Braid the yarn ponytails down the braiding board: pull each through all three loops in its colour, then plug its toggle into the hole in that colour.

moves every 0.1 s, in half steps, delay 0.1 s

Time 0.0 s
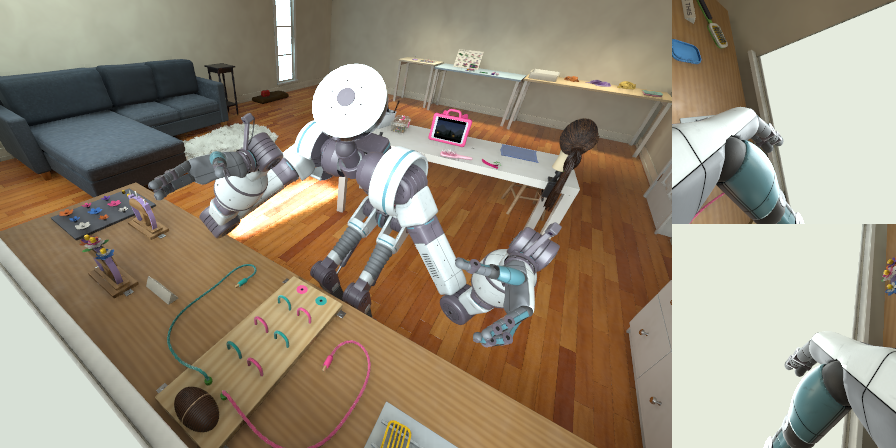C536 R425579396501482402404528494119t521486652i530630654m506630655e398674490 L574612350403488481487460591119t521513652i530370654m506370654e625715432

hold
Li499500500m500502500
Li497500500m500524498
Li494500500m500554482
Li493500499m502567454
Lm503549448
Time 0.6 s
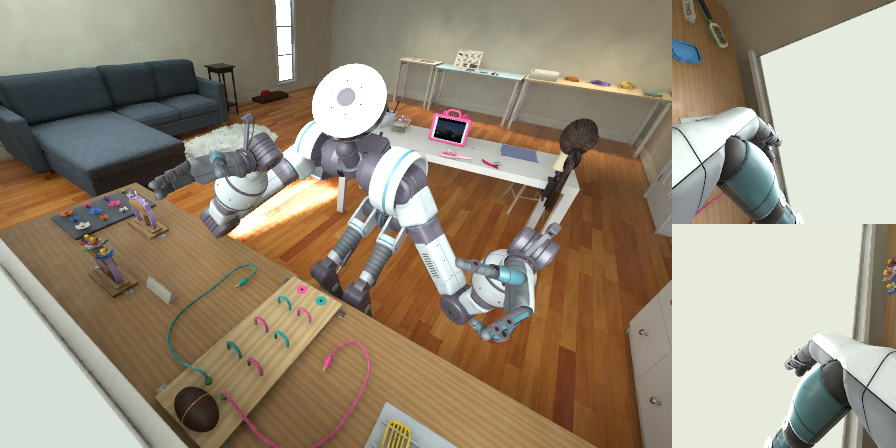C536 R426579396501482402404528494119t521486652i530630654m506630655e398674490 L574612350403488481487460591103t521514652i526371653m505410645e625715432

Lm502522462
hold
Lm500502492
Lm500500494
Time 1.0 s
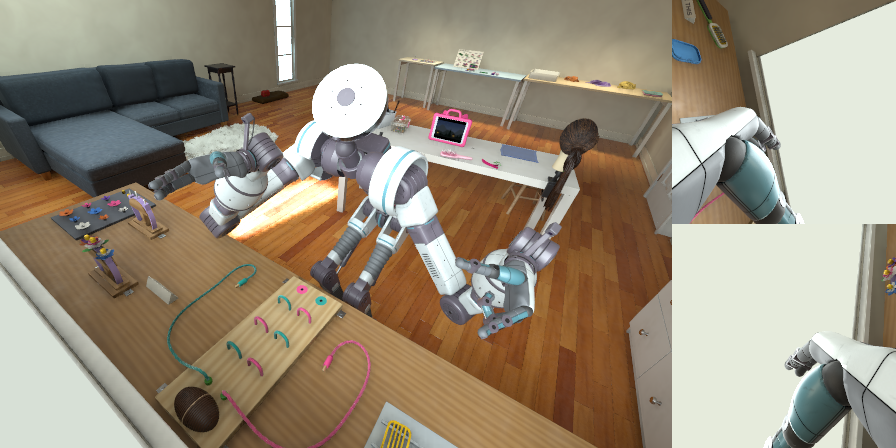C536 R426579396501482402404528494119t521486652i530630654m506630655e398674490 L574612350403488481487460591084t521514652i522375654m508446598e625715432

Ri499500500m500498500
Ri497500500m500476498
Ri494500500m501446482
Ri493500499m502433454
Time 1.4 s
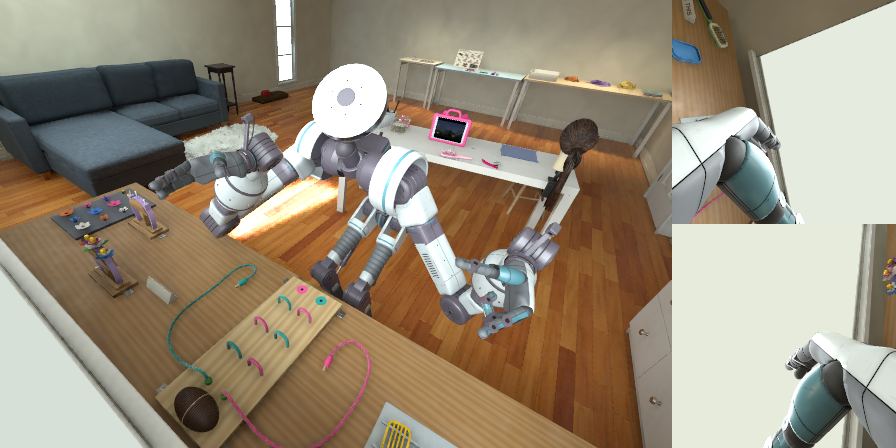C536 R426579396501482402404528494116t521486652i528629654m506616654e398674490 L574612350403488481487460591084t521514652i522375654m508445593e625715432

Rm502451448
Rm502478462
hold
Rm501498492
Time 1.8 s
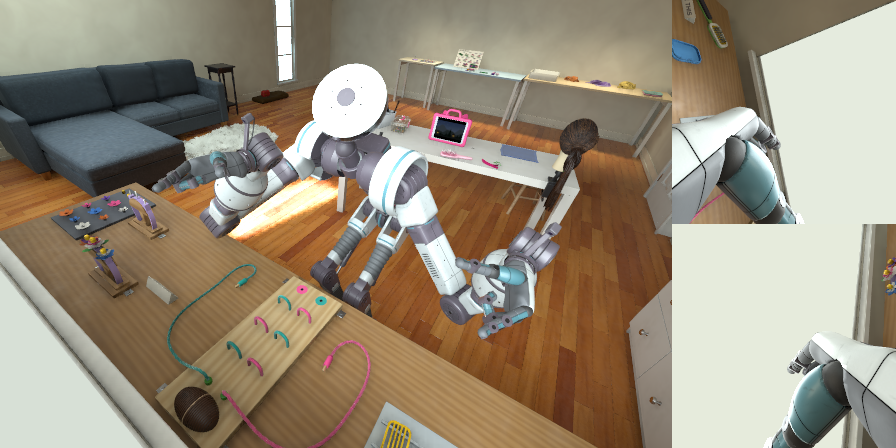C536 R426579396501482402404528494084t521486652i522626654m508555600e398674490 L574612350403488481487460591084t521514652i522375654m508445593e625715432

Ri499499500m500500494 Li499501500
R500498500t500503501i499496500 L500498500t500497501i499504500
R500494500t500507501i500493500m500500498 L500494500t500493501i500507500
R500494500t500510501i500493499 L500494500t500490501i500507499
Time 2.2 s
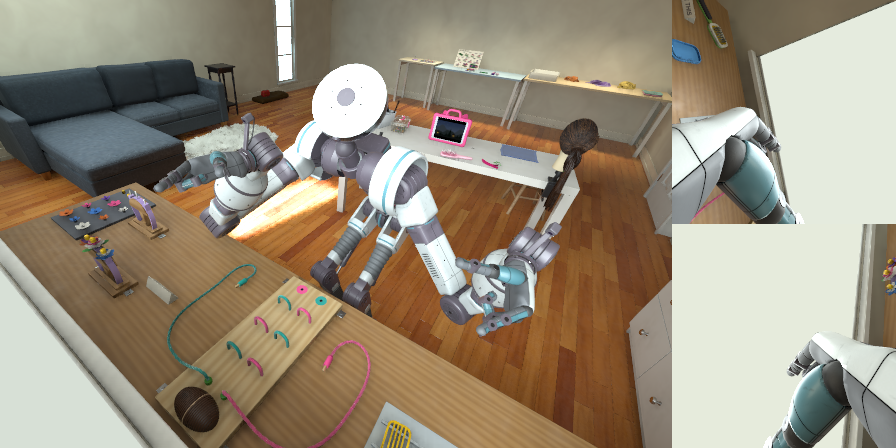C536 R426579396501482402404528494079t521488652i521619656m508555593e398673490 L574612350403488481487460591079t522512652i521381656m508445593e625715431

R500496500t500511501i500493499 L500496500t500489501i500507499
Rt500510500i500493499 Lt500490500i500507499
Rt500511500i500492500 Lt500489500i500508500
Rt500511500i500490496 Lt500489500i500510496
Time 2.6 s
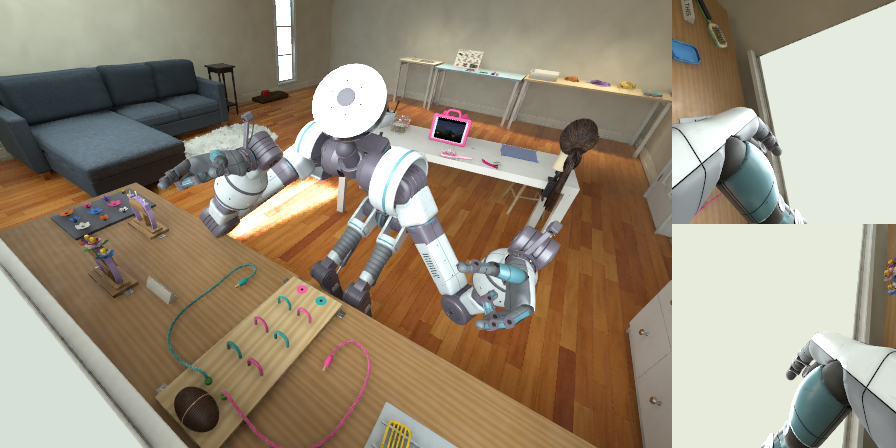C536 R426578396501482402404528494061t522501653i522611655m509554593e398673489 L574611350403488481487460591061t522499653i522389655m508445593e625714431

Rt500509499i501489491 Lt500491499i501511491
R500498500t500510493i502490485e510506493 L500498500t500490493i502510485
R502488500t502511486i503491484e538522477 L500490500t502489486i503509484e511488507
R502478502t502510483i502492489e564528465 L502480502t502490483i502508489e519476513
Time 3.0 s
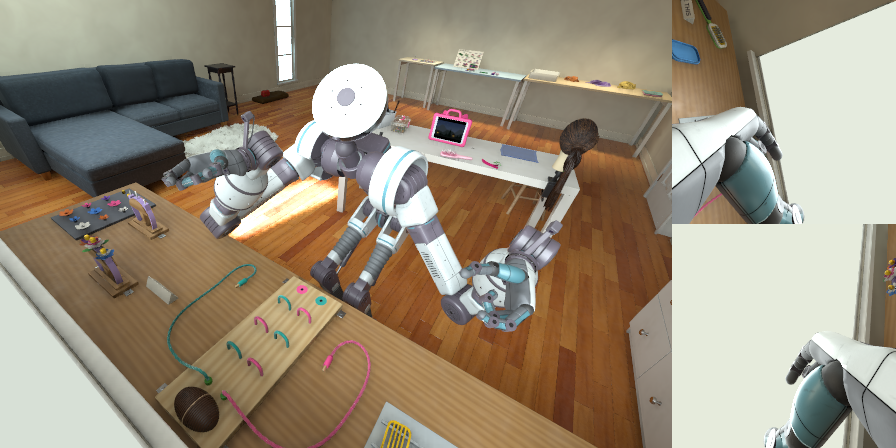C536 R425578396501482402404528494040t522515650i523596642m509554593e399673489 L574611350403488481487460591040t522485650i523404642m508445593e625714431

R504468502t502506487i501496495e572520465 L502470502t502494487i501504495e519466513
R502460502t500505492i500497499e574508466 L502462502t500495492i500503499e517458511
R500452500t500505497e574496466 L500452500t500495497e517452507
R500446500498500500500e574486464 L500446500e518446503
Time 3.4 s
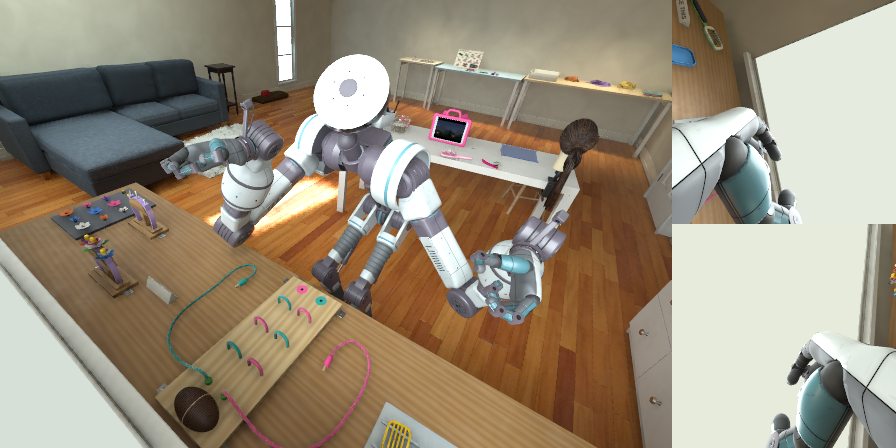C536 R426570396501482402404528494027t524524634i525589635m509554593e413677481 L575603350403488481487460591028t524476634i525411635m508445593e629706433

R500446500e568478467 L500446500500500500500e518446501
R500452500t500500501i500497500m500500499e556476476 L500452500t500500501i500503500m500500499e512454503
R502456500t501506498i501492498m500500496e547474482 L500458500t501494498i501508498m501501496e506458504
R500458500498502500500t500501499i500501500m500500501e543472485 L500458500t500499499i500499500m501500500e504460504
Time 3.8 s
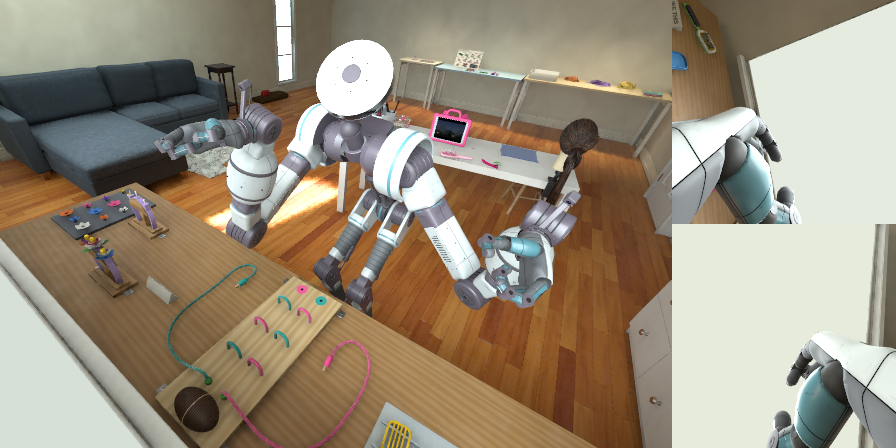C536 R426559396502482402404528493023t524527634i525587635m509554592e427672475 L575592350402488481487460591024t524473634i525413635m508445592e633695433

R500456500m500500502e541470485 L500456500m500500501e506458502
R500456500i499505501e541466485 L500456500i499495501e506458502
R502456500e539466487 L500458500e504458504
R500458500e539466489 L500458500e502458504
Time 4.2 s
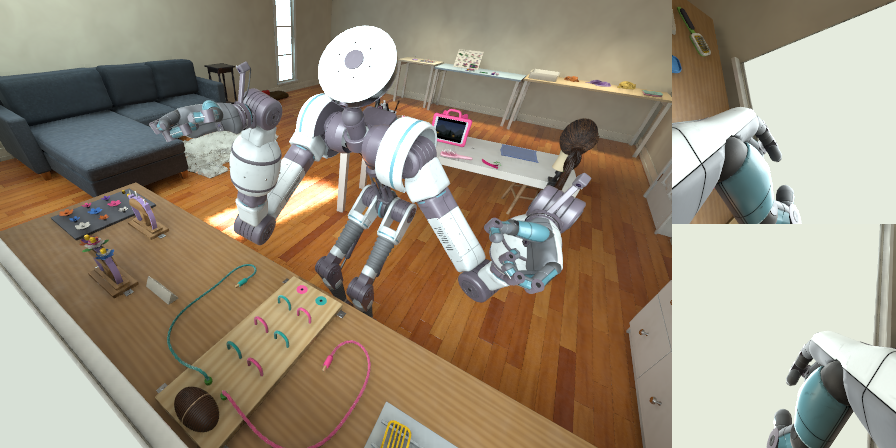C536 R426549396501481402404527494023t524528633i525589635m509554593e436665471 L574583350402488481487460591023t524472633i525411635m508446592e634685433

R500456500e539464489 L502456500e502458502
R500454500e541462489 L502454500e504456502
R502450500e543458487 L500452500500500500500e504454502
R502452500e543458491 L500454500e502456502
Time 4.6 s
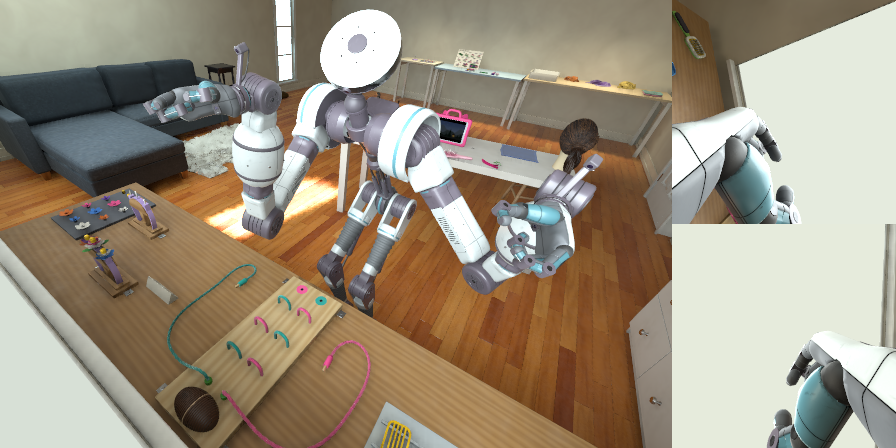C536 R426539396501481402404527494023t524528633i525589635m509554593e445657469 L575573350403488481487460591023t524472633i525411635m508446592e635676433

R502454500e545458491 L500454500e502456504
R500456502e546460493 L500454500e502456504
R500456502e546460495 L500456502e500458504
R500458500e548460496 L500458502e498460506
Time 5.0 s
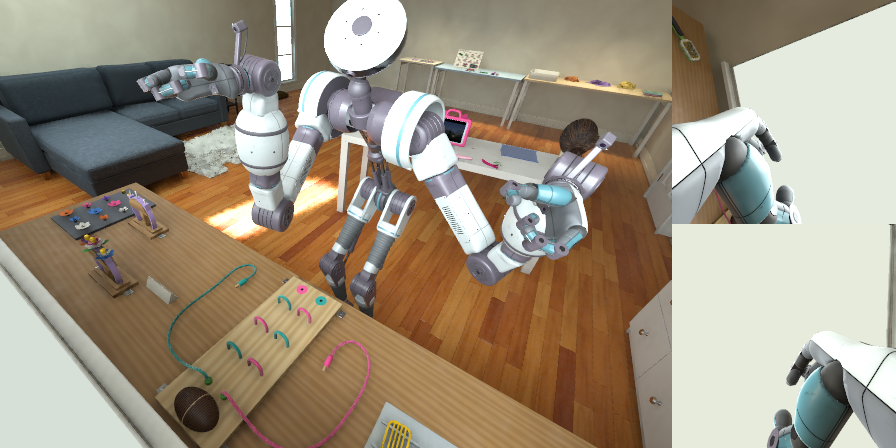C536 R426529397501481402404527494023t524528633i525589635m509554593e454647467 L575563350403488481487460591023t524472633i525411635m508446592e635665433

R500458498e556458496 L500458500e501458508
R500462498e562458499 L498462498500500500500e501458510
R498474498e565466507 L500472498e495464516
R498486498e561476505 L500484498e497474514
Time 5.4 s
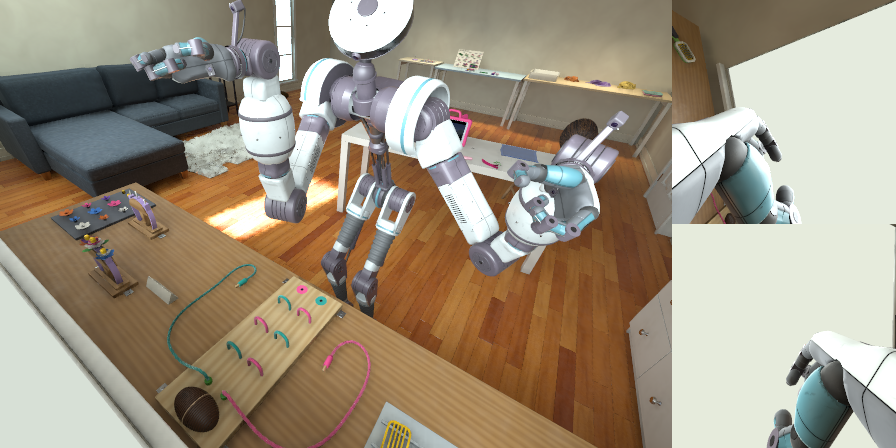C536 R426520396501481402404527494023t524528633i525589635m509554593e465638466 L575554350403488481488461591023t524472633i525411635m508446592e635656435

R498498496e548488498 L498494498e503486510
R496506494e526498496 L498502498502500498500e506496504
hold
R500496502500500500500 L500496500
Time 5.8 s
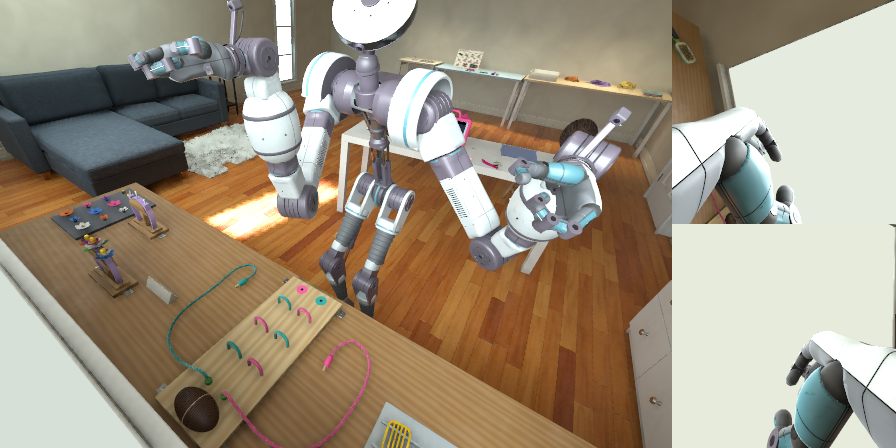C536 R425521396501482402404528494023t524528633i525589635m509554593e475635467 L574554350402489481487460591023t524472633i525411635m508446592e635653437

hold
hold
R502496500 B501502502
B502508506
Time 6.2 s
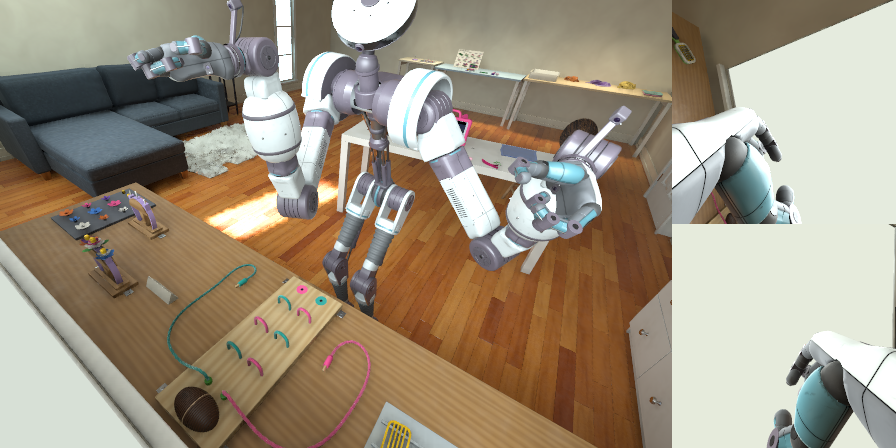C536 R425521396501482402404528494023t524528633i525589635m509554593e475635467 L574553350402489481487460591023t524472633i525411635m508446592e635653437

B505516513
B507523519
B508529523
B509531524
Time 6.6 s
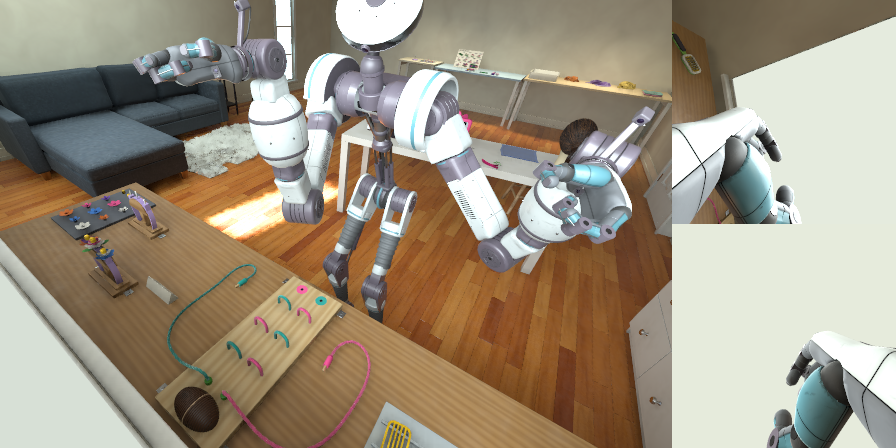C536 R435520385505482402404528490023t524528633i525589635m509554593e481635460 L586553345403489477483460590023t524472633i525411635m508446592e642652435

B509530524
B508526521
B506521517
B504513511
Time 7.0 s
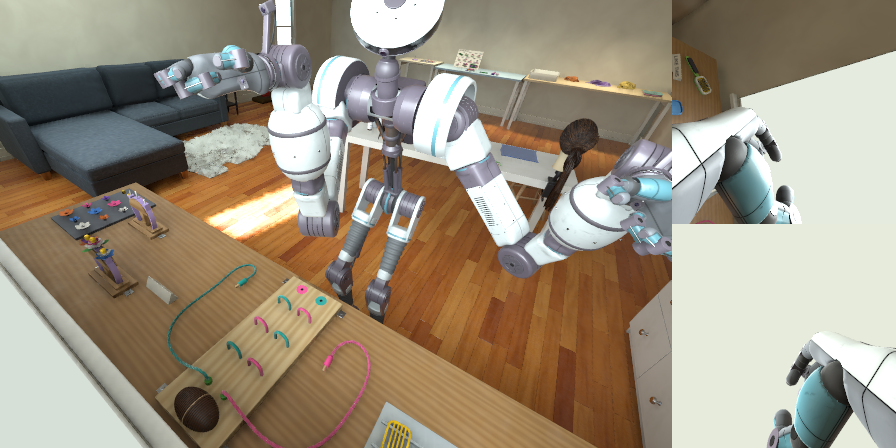C536 R454520366512482402405528484023t524528633i525589635m509554593e494635444 L607554337405489471477460589023t524472633i525411635m508446592e656652431

hold
hold
hold
R496498504
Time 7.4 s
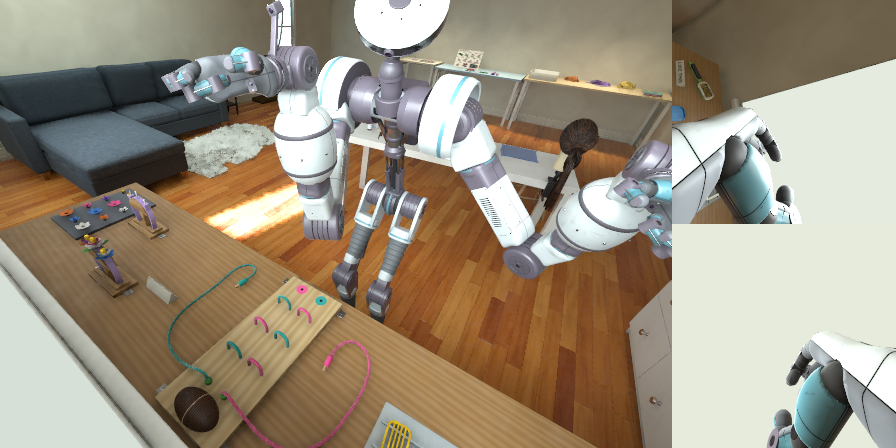C536 R457520363513482403406528482023t524528633i525589635m509554593e498635440 L610553336405489470476460589023t524472633i525411635m508446592e660652430

hold
hold
hold
hold
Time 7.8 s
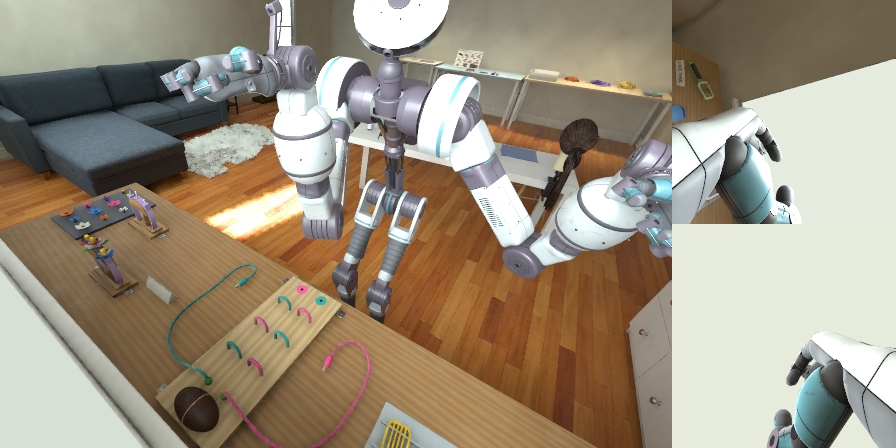C536 R457520363513482403406528482023t524528633i525589635m509554593e497635440 L610554336405489469476460588023t524472633i525411635m508446592e660652430

hold
hold
hold
L498504498
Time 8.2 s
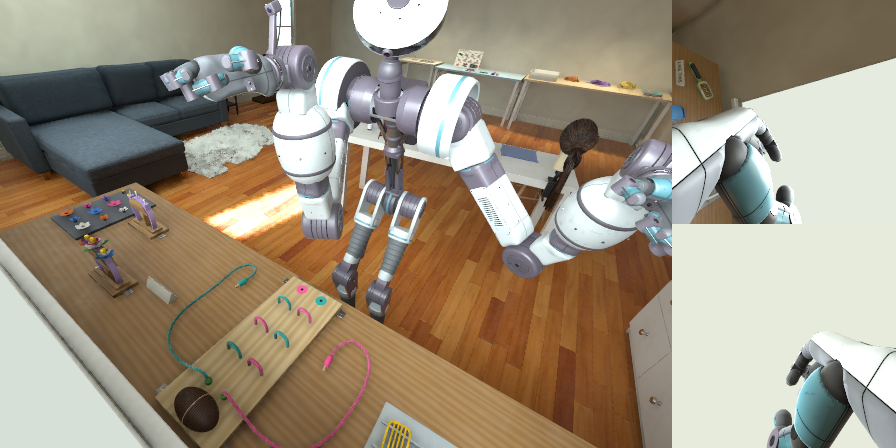C536 R457520364513482403406528482023t524528633i525589635m509554593e497635440 L610553336405489469476460589023t524472633i525411635m508446592e660652430

L492508495502500498500
L483516491504500496500
L475524486506500494500e494502496
L465534483507500491500e490506495
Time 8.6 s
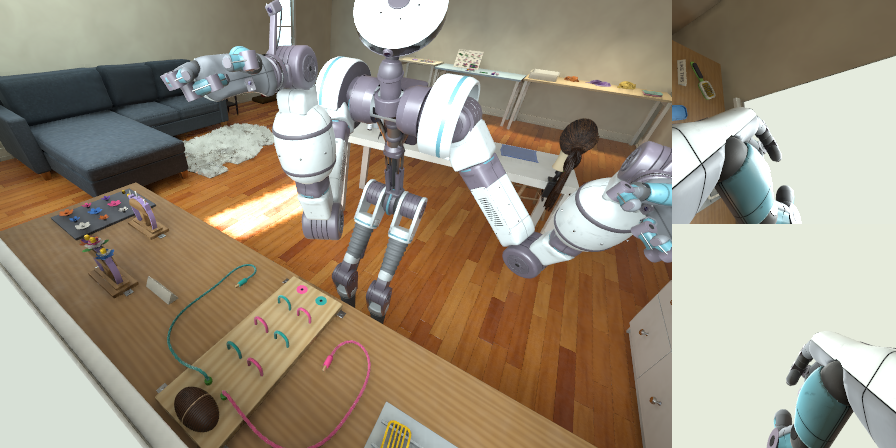C536 R457520363513482403406528482023t524528633i525589635m509554593e497635440 L607556335405491469475459588023t524472633i525411635m508446592e660652430

L456542479507500491500e492504495
L448552478509500489500e492506497
L442560478511500485500e490504495
L436566481511500483500e489504493
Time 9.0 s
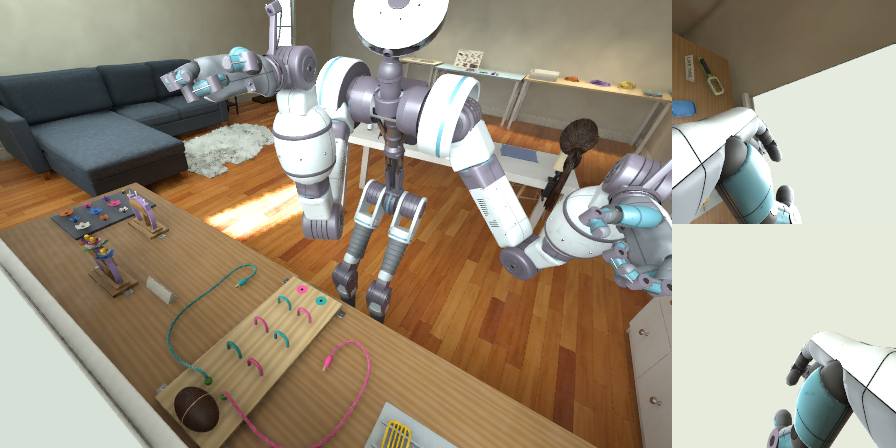C536 R457520363513482403406528482023t524528633i525589635m509554593e497635440 L597566330405500469472455585023t524472633i525411635m508446592e658654429

L429574483513500481500e489506493
L423580484513500481500e487506493
L419582488510500479500e485504493
L415592494510502477500e483508493
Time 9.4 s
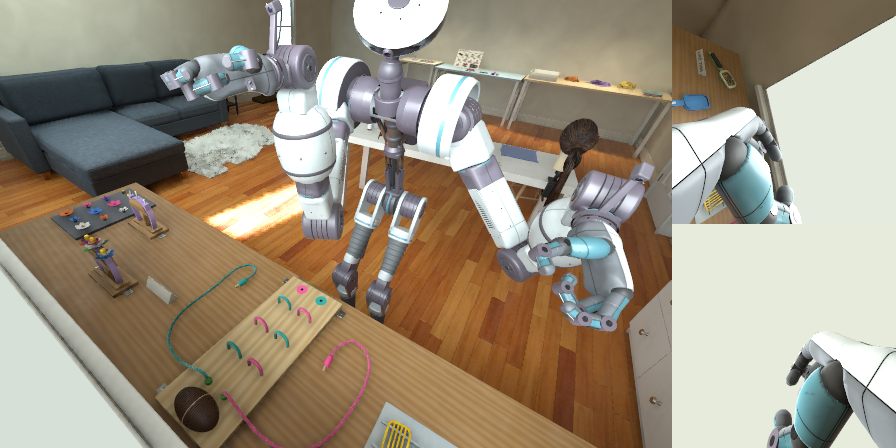C536 R457520363513482403406528482023t524528633i525589635m509554593e497635440 L582583326406516470466452581023t524472633i525411635m508445592e655655428

L414594500510502475500e483508491
R500500500 L412596507510502475500e483506493
L411598517508502473500e481506493
L412598525508502473500e482508495
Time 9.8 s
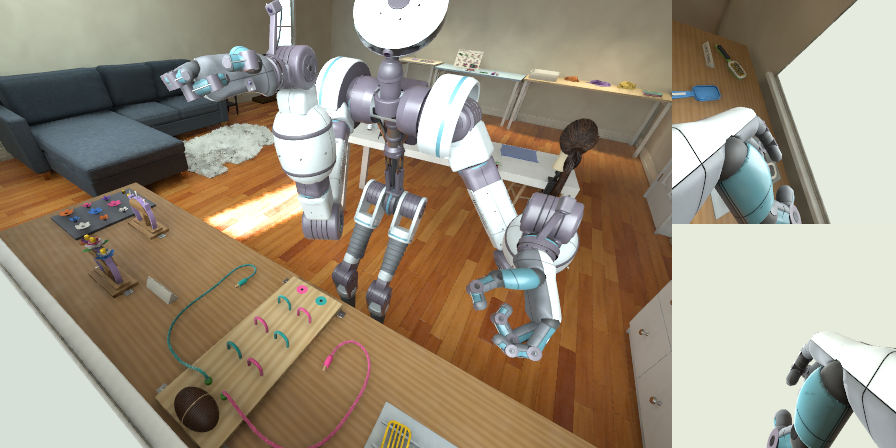C536 R457520363513482403406528482023t524528633i525589635m509554593e497635440 L563605326410534473459453578023t524472633i525411635m508445592e651657426

L412598531506502473500e481508493
L415592539502504474500
L419592546502506474500
L422586552500506474500e480508496
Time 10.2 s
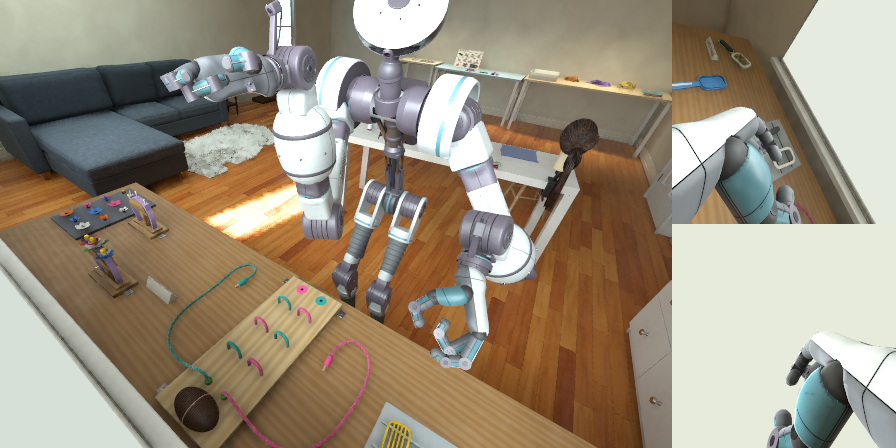C536 R457520363513482403406528482023t524528633i525589635m509554593e497635440 L545627334418552476452460578023t524472633i525411635m508445592e647659426

L426584558498506474500e482508495
L430578561496506476500e482508497
L435572565496506478500e482508499
L441564569495508480500e482508499
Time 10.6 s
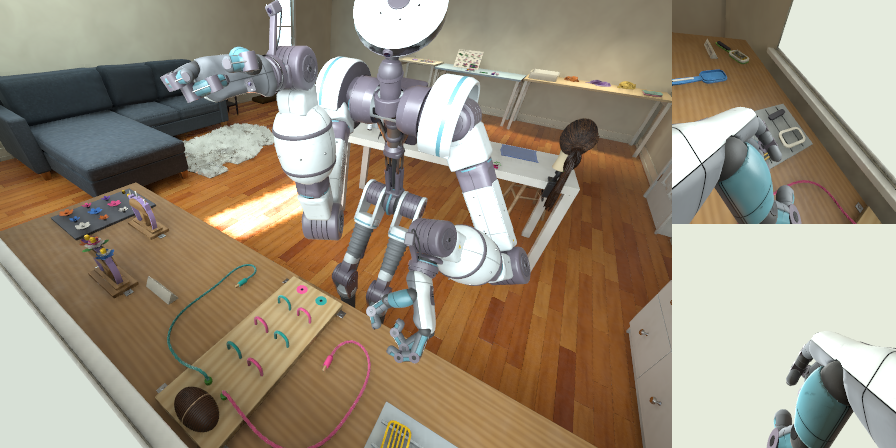C536 R457520363513482403406528482023t524528633i525589635m509554593e497635440 L529645346428566478448471580023t524472633i525411635m508445592e643661425

L447560570495508482500e486510501
L453554572493508484500e486508501
L455544570491508485500e486506501
L461542569493508486500e486506501
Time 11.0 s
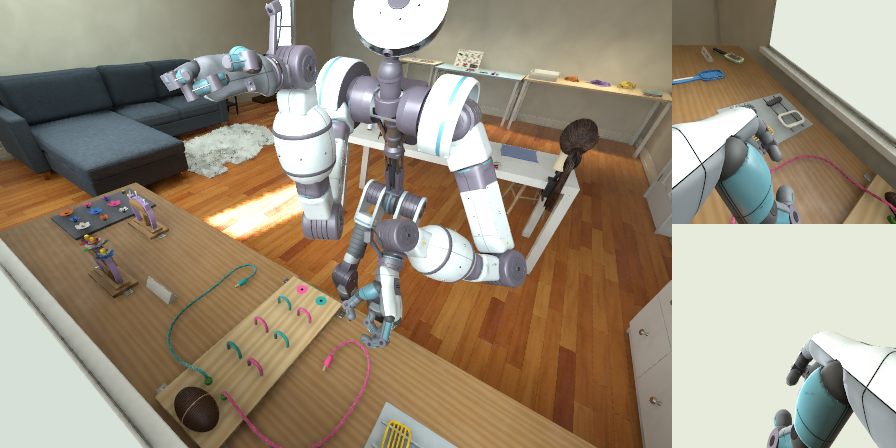C536 R457520363513482403406528482023t524528633i525589635m509554593e497635440 L519658361437574477449482584023t524472633i525411635m508445592e639663425

L467536567493508490500e488506501
L473532564493508490500e492506501
L476526558493508492500e492504501
L478520552494506494500e492502503
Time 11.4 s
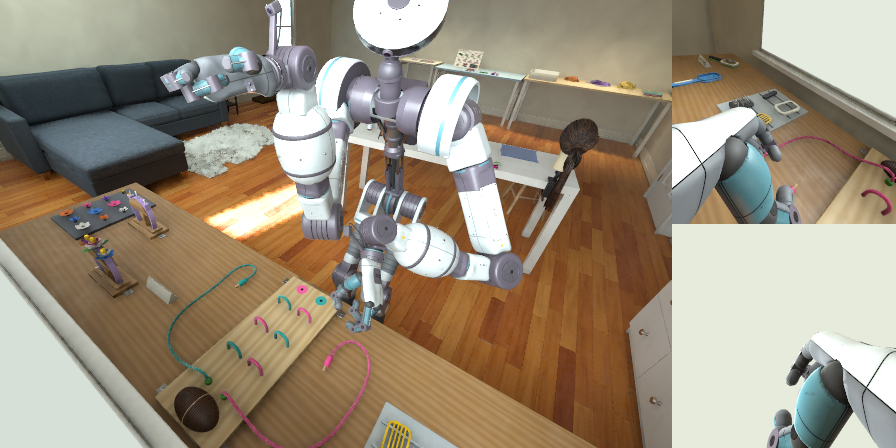C536 R457520363513482403406528482023t524528633i525589635m509554593e497635440 L512665375442578476453492588023t524472633i525411635m508445592e636665426

L484520547494506494500e494504502
L487514543494506494500e494502500
L491512537496504496500e496502500
L490506527498504498500e496502500
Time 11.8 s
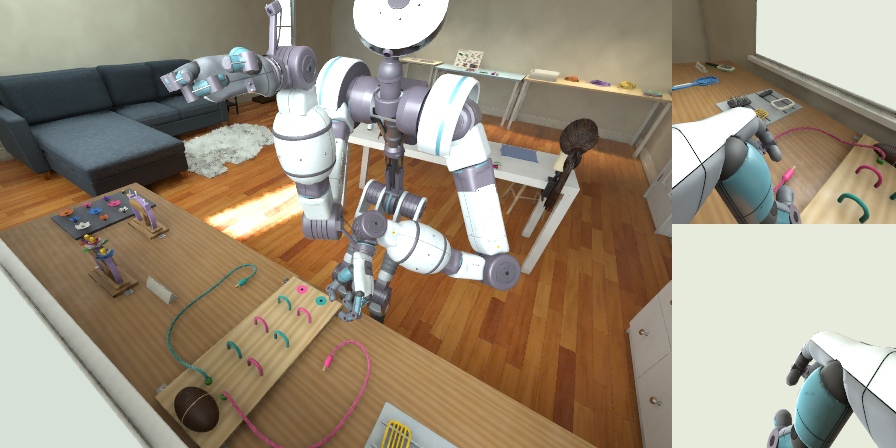C536 R457520363513482403406528482023t524528633i525589635m509554593e497635440 L508669385444579474456498590023t524472633i525411635m508445592e635665426

L494508521498504498500e498502500
L497504512
hold
hold
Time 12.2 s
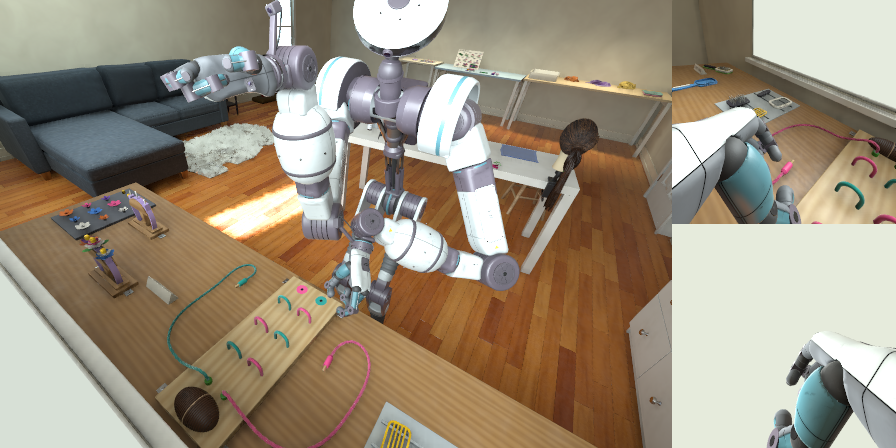C536 R457520363513482403406528482023t524528633i525589635m509554593e497635440 L507670389444579474457500590023t524472633i525411635m508445592e634666427

L500500500
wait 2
L500508494502494498500t500497500i500503500
L499518486504484496500t500496500i500504500
L498528476508476493500i500505500
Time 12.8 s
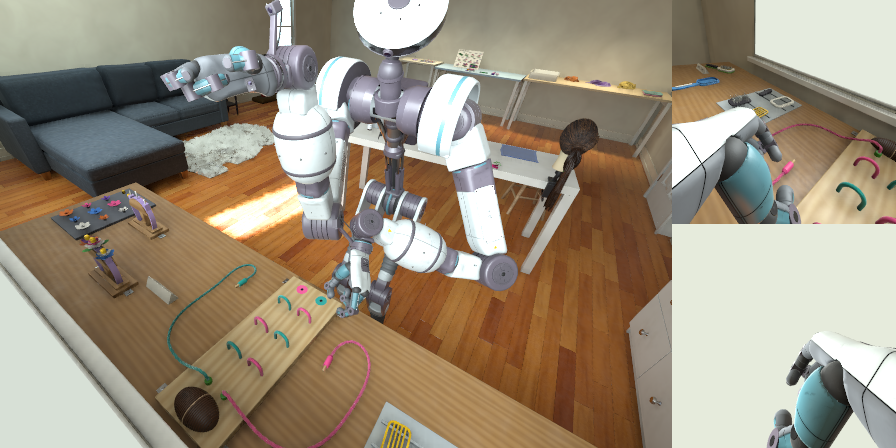C536 R457520363513482403406528482023t524528633i525589635m509554593e497635440 L507672388446580473454500589022t524471633i525413635m508445592e633666427

L498532476507476491500i500503499e452520508
L499522484506484494500t501489497i502511496m500500497e466510503
Lt500500501i500500501m500500501e484504501
Lt500497499i500504499m500501500
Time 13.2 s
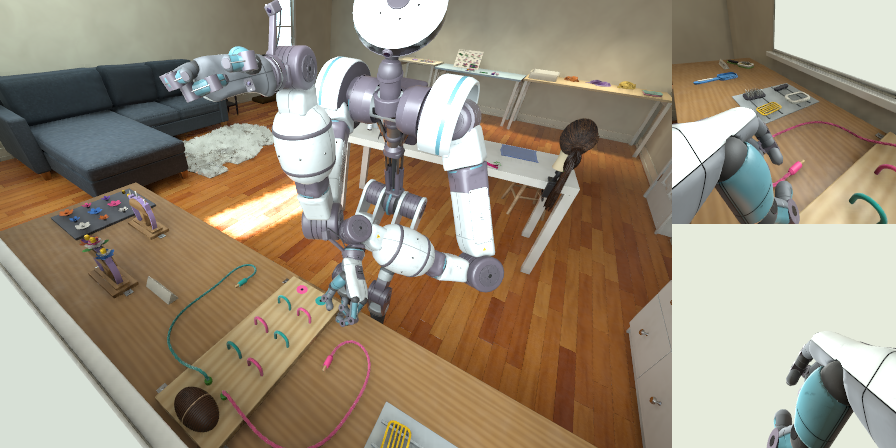C536 R456520363513482403406528482023t524528633i525589635m509554593e497635440 L507677384453583469442498582010t524463632i526421633m508445591e625670429

Lt500505502i499495503m500500502
L500500500
R498502500
R496506500 Li500499500
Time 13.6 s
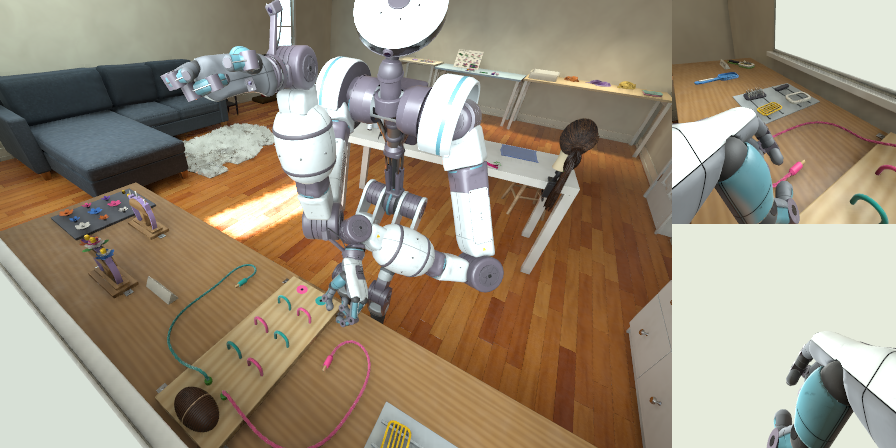C536 R457520363513482403406528482023t524528633i525589635m509554593e497635440 L508677384453583469442498582015t524467633i526417636m508446593e625670429

R494514500502502500500
R492526501504502502500e487516513
R488538503506504502500e478524522
R482548503508504501500e474530528
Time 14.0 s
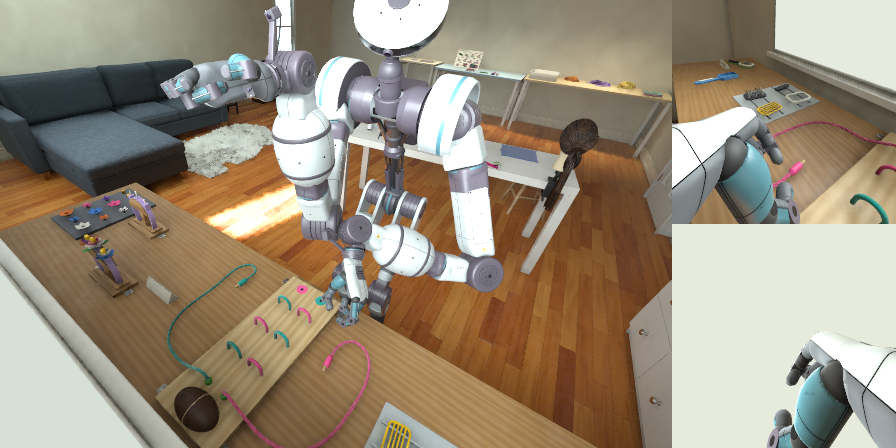C536 R455524364512484402405527484023t524528633i525589635m509554593e496637442 L508677384453583469443498582016t524467633i526417635m508446593e625670429

R482556505510504503500e472534532
R481566507512506503500e469540540
R479576510514506503500e467546547
R479582512514506503500e464548555
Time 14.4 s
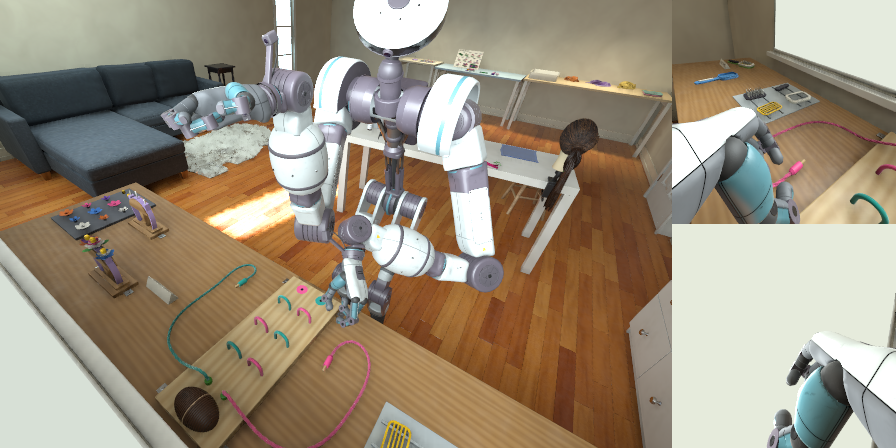C536 R451537365508492401404527490023t524528633i525589635m509554593e491645449 L508677384453583469443498582016t524467633i526417635m508446593e625670429

R477596514516506503500e463554563
R479600518518506505500e459554571
R480608524520506504500e460554579
R482612527522506504500e458552587
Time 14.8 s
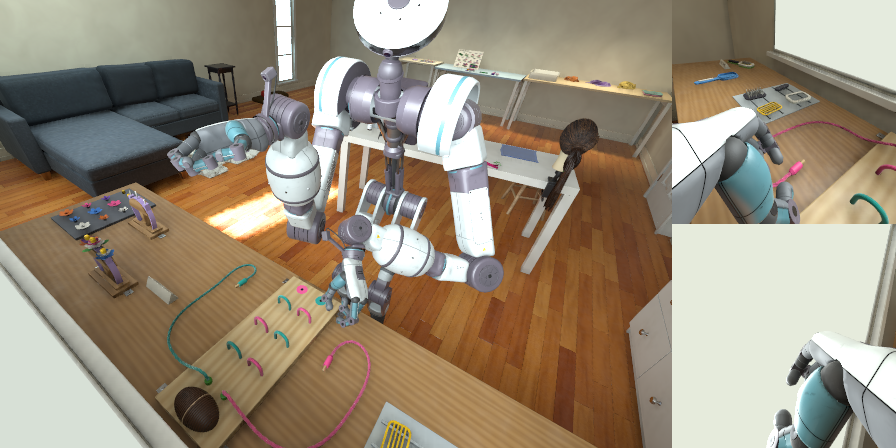C536 R446559368503504400403524498023t524528633i525589635m509554593e483656462 L508677384453583470443498582016t524467633i526417635m508446593e625670429

R484618531523506506500e459550593
R487622537525504506500e459548601
R489626543524504504500e460544607
R494624549524504504500e460538609
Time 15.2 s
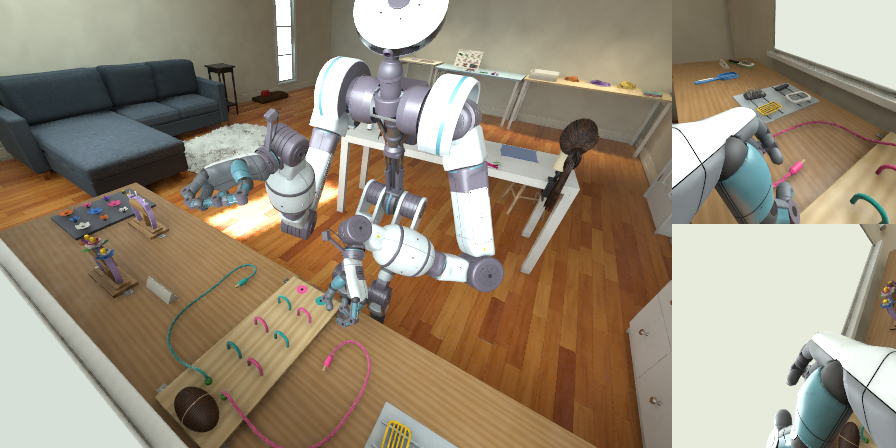C536 R443585376498521402402520506023t524528633i525589635m509554593e474667483 L508677384453583470443498582016t525467633i526417635m508446593e625670429

R496626554527502506500e462534613
R498624558527500506500e465526615
R503620562526500504500e465516617
R505620568528500504500e467510615
